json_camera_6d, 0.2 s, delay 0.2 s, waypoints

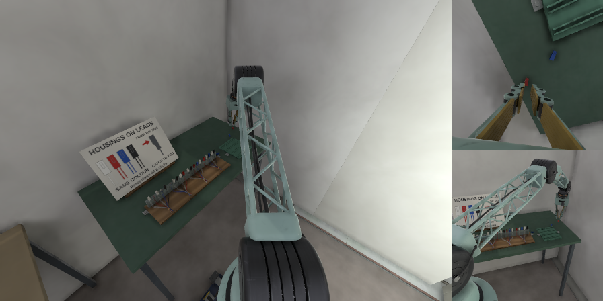R 50 -226 1447, -9 61 79, -94 22 -27, 19. Camera 820, 0 -76 -65
{"arm": {"position": [0.050, -0.226, 1.447], "rotation": [0.335, 0.766, -0.549, -0.938, 0.215, -0.271], "gripper": 0.019}}

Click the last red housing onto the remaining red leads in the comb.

{"arm": {"position": [0.052, -0.227, 1.457], "rotation": [0.331, 0.781, -0.529, -0.940, 0.224, -0.258], "gripper": 0.019}}
